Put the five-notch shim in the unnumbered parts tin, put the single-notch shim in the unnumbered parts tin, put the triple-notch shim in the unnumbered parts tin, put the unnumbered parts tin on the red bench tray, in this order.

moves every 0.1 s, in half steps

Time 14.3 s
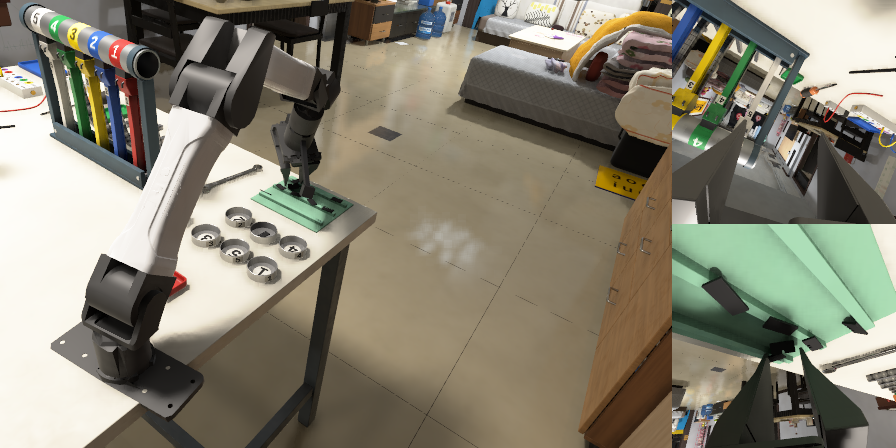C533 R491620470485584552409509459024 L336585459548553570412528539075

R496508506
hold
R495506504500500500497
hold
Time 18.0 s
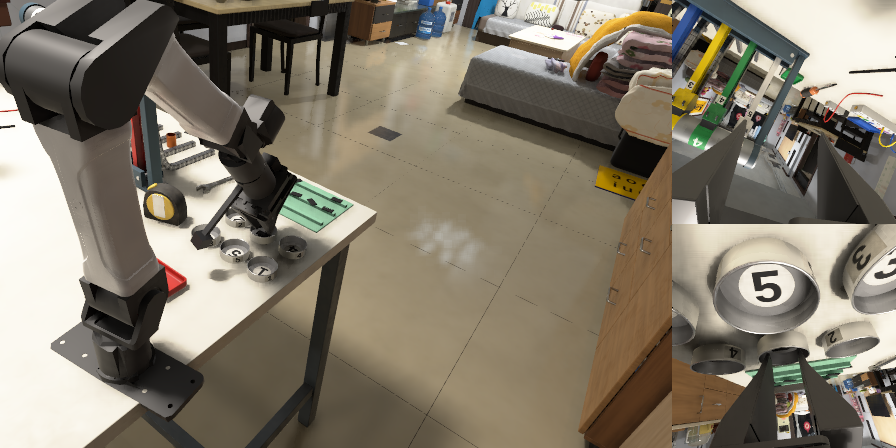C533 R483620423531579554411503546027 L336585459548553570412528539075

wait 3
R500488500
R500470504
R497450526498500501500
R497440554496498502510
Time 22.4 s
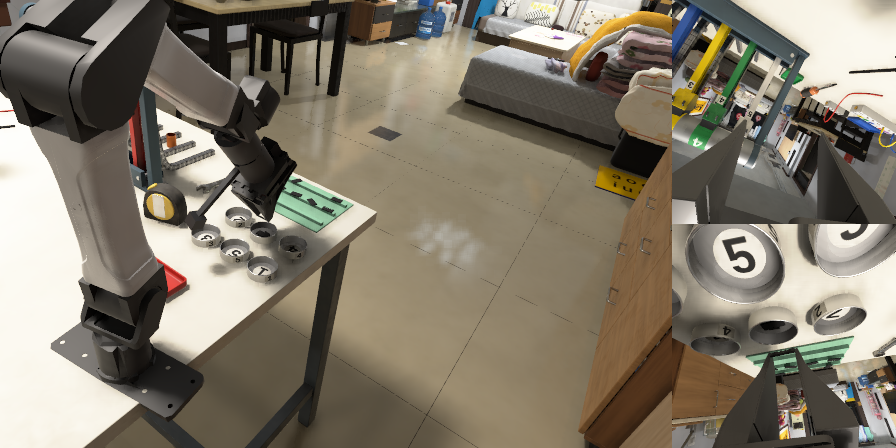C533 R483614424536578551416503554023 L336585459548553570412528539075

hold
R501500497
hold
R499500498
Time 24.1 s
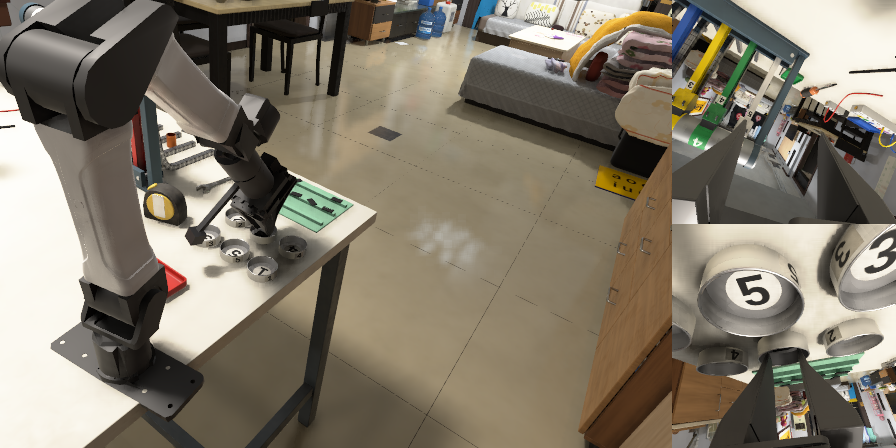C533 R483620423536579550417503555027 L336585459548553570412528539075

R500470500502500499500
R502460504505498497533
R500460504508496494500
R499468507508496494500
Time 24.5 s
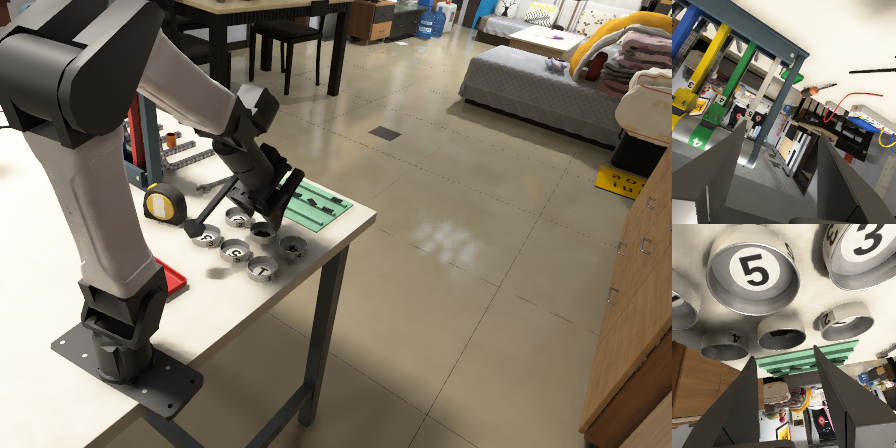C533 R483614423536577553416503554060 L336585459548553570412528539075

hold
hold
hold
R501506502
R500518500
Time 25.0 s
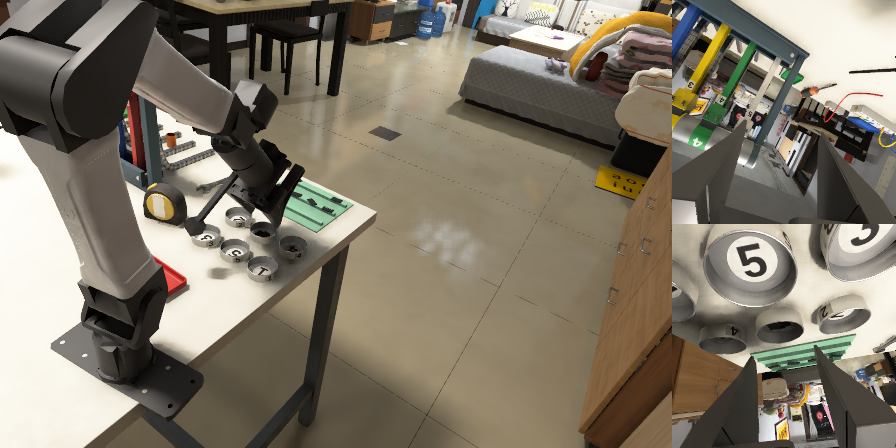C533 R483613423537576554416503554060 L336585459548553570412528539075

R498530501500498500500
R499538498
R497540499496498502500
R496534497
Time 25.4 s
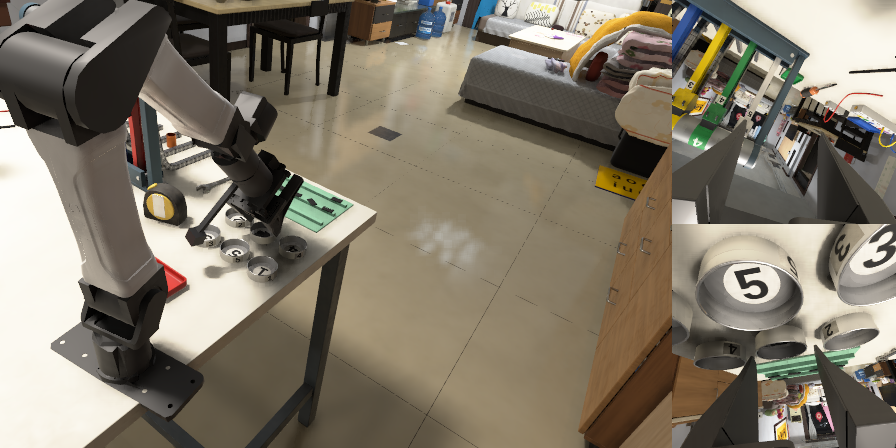C533 R483619423536576554416502554060 L336585459548553570412528539075

R498522496
hold
hold
R498506501500500500486
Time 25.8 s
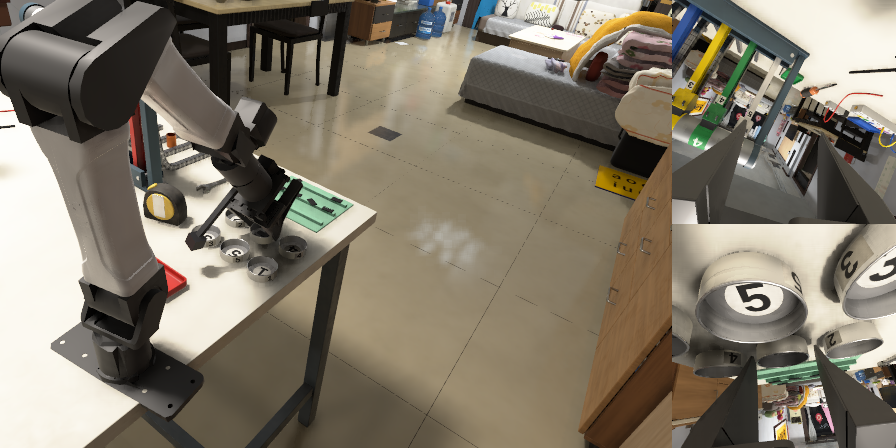C533 R483621423536576554416503554059 L336585459548553570412528539075

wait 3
R499504498498500501495
hold
hold
R497490499
R497472499500500500500
R492442497
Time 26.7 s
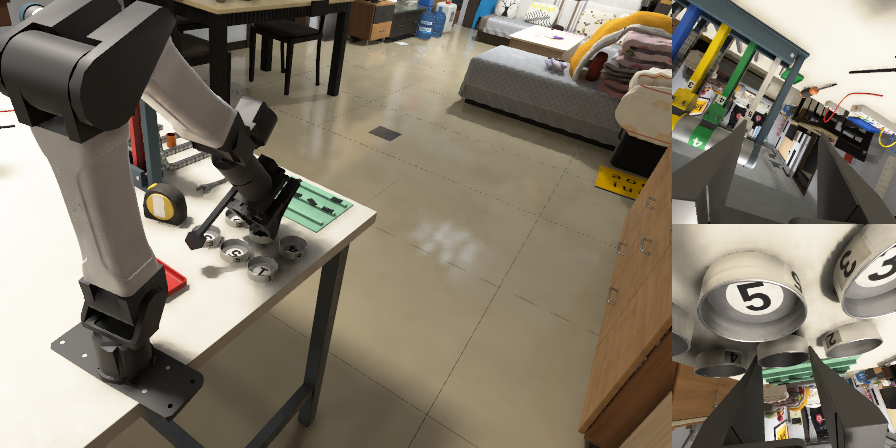C533 R482620423536577553416503554049 L336585459548553570412528539075

R483420492502498499500
R461424474502496499500
R440448453502494499500
R425474438501494502500
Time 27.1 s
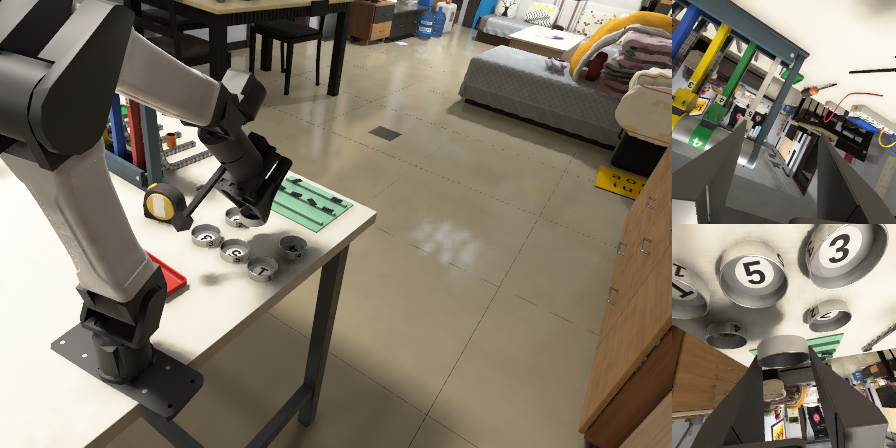C533 R477608419535576554415503552049 L336585459548553570412528539075

R420492432
R417504426498496501500
R414506425500496500500
R414506425500494500500
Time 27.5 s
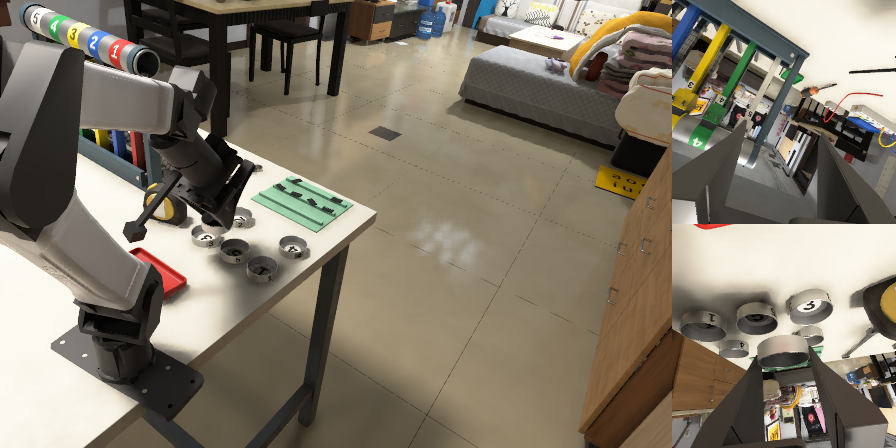C533 R462607407533577555413501549049 L336585459548553570412528539075

R414508425500494500500
R417512426
R420516427499496498500
R430518436499496498500
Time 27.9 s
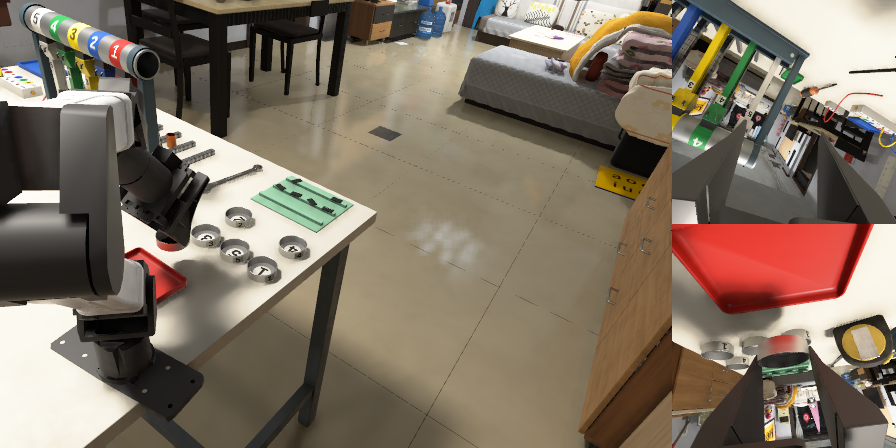C533 R447609395530577556412500547049 L336585459548553570412528539075

R443520445501494497500
R459520460
R474518472502496499500
R486510484
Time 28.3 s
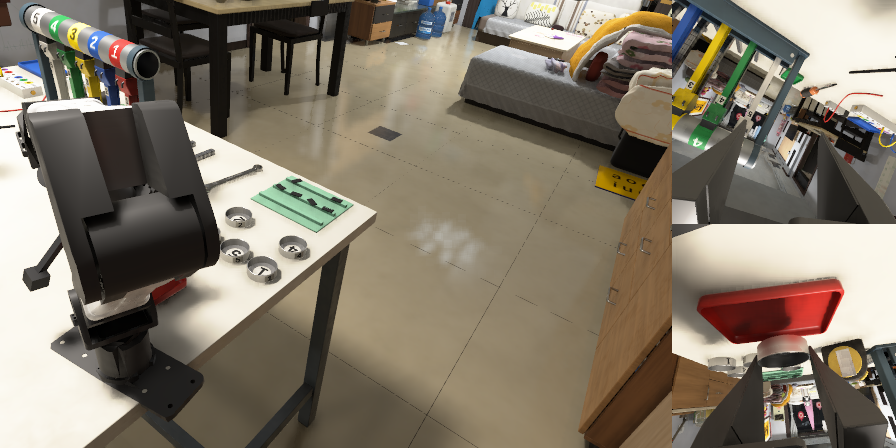C533 R438613387529577556411500545049 L336585459548553570412528539075

hold
hold
R504504498
hold
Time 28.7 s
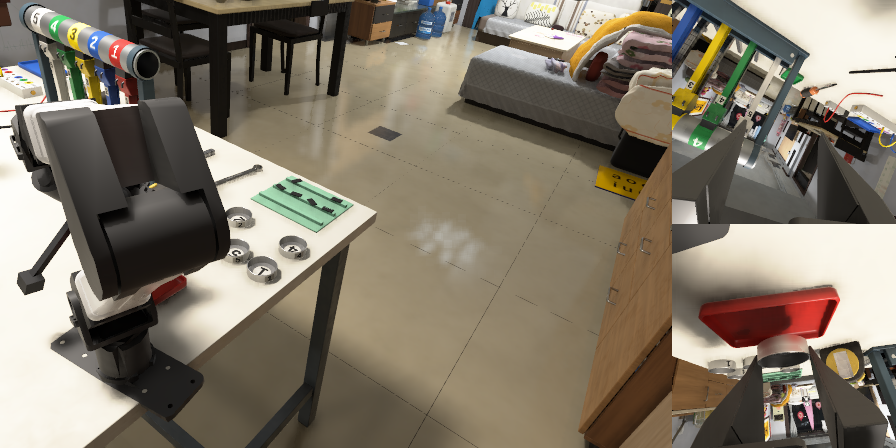C533 R437613386528577557410500544049 L336585459548553570412528539075

hold
R503512501
R501522502
R498530501
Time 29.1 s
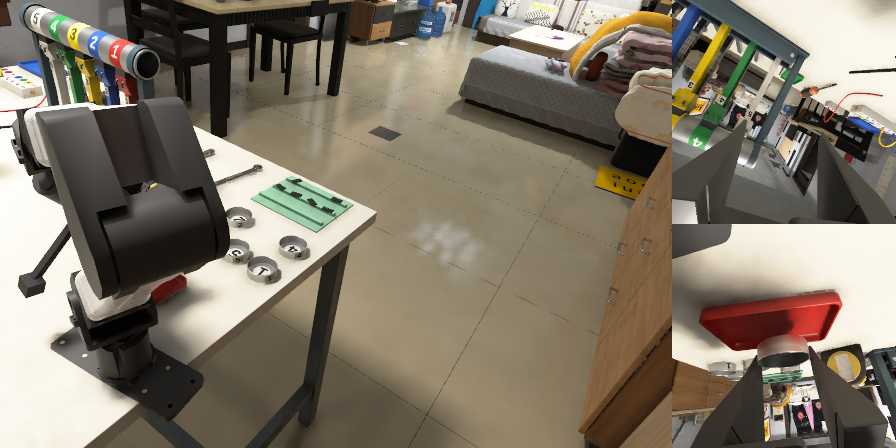C533 R437615386528578556410501544049 L336585459548553570412528539075

R498530501
R496530502502500499500
R496526502502500499510
R498518501503500501509
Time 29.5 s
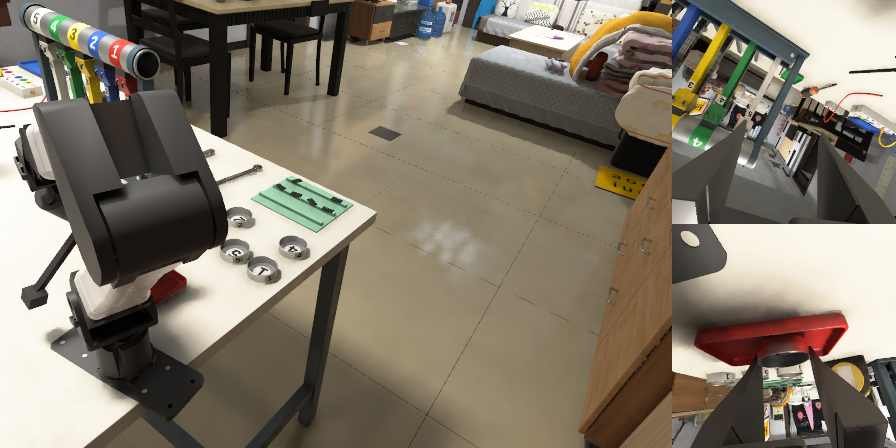C533 R436620386529577557410501544058 L336585459548553570412528539075

hold
hold
R500502500
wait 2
R501488502
R503472501
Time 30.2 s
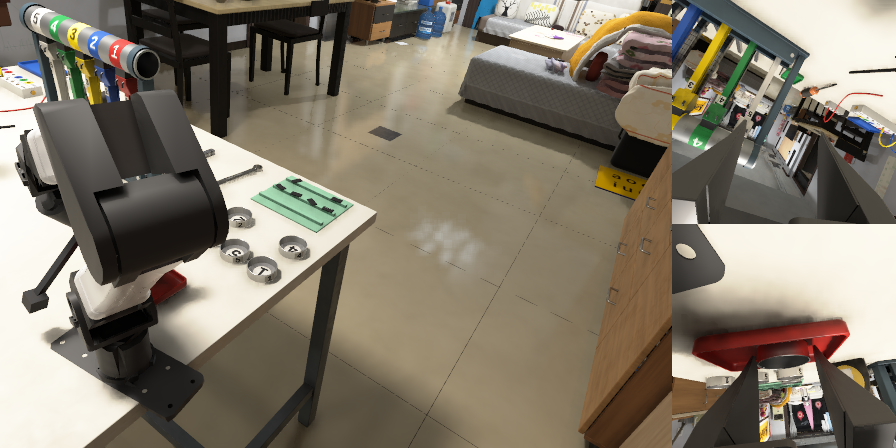C533 R437620386528577557410500545058 L336585459548553570412528539075

R503446501
R501426502
R503418501
R504422498
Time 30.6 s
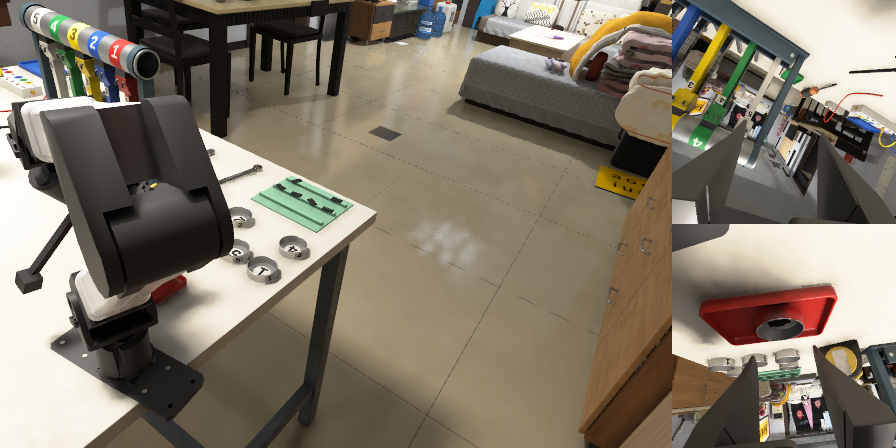C533 R437610386528577557410500544058 L336585459548553570412528539075

R504436498
R502454499501500502500
R500472500
hold
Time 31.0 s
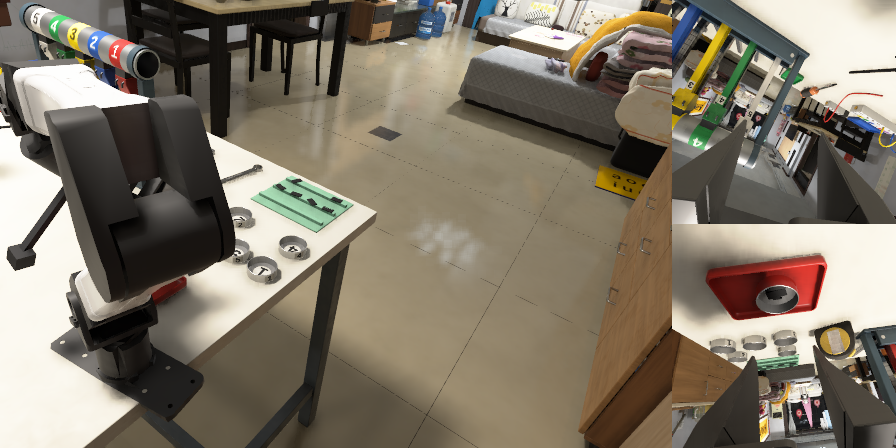C533 R437602386528577558410499544058 L336585459548553570412528539075

hold
hold
hold
hold
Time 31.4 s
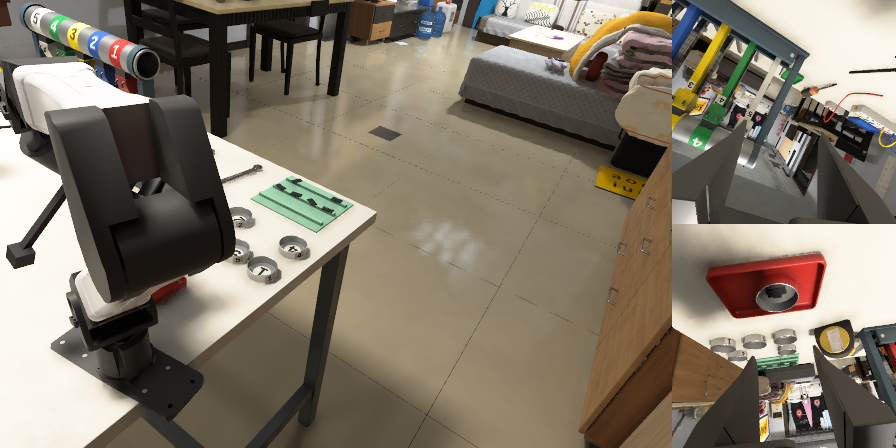C533 R437601386528577558410499544058 L336585459548553570412528539075

R500496500500500500500
hold
hold
hold
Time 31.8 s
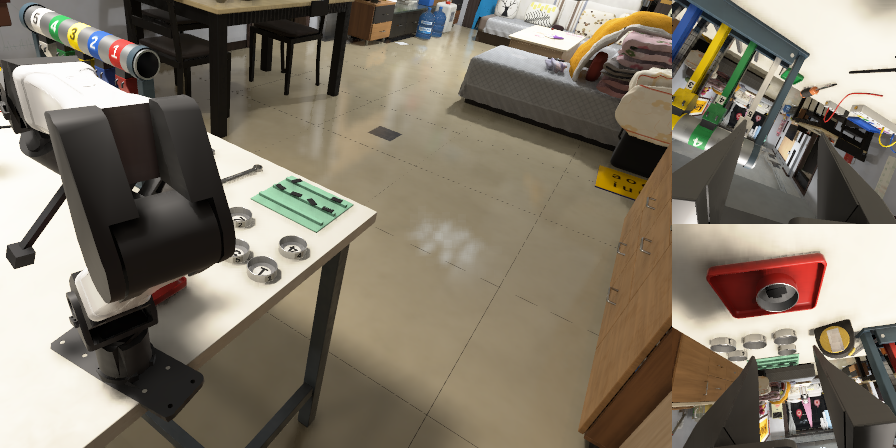C533 R437601386528577558410499544058 L336585459548553570412528539075

done
